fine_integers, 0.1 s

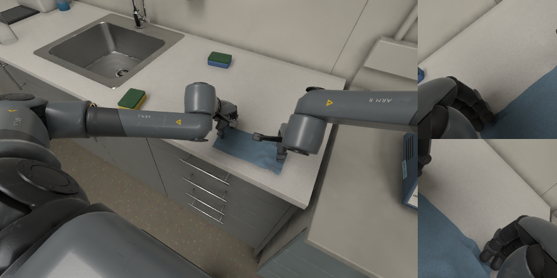R 550 38 17, 0 -4 -100, 99 17 0, 38, tips 17 20 124, 26 74 125, 6 74 124, -13 40 67. L 543 221 17, -1 -6 -100, -100 0 0, 38, tips 17 -19 124, 26 -74 125, 6 -74 124, -13 -40 67. Camera 114 38 554, 54 31 -79, 50 -87 0
55026,3841,1710,20051,23854,-409,3760,1669,1987,12388,2598,7394,12505,560,7399,12427,-1309,4010,6683,54290,22148,1698,21853,-21955,562,3815,1697,-1945,12362,2600,-7409,12482,560,-7411,12441,-1307,-3989,6664

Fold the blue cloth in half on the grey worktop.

53758,3799,1395,20052,23864,-482,3873,1672,1972,12408,2629,7445,12433,560,7405,12423,-1324,4048,6643,53148,22188,1431,21886,-21896,543,3954,1668,-1960,12368,2554,-7419,12479,560,-7544,12508,-1328,-3986,6625
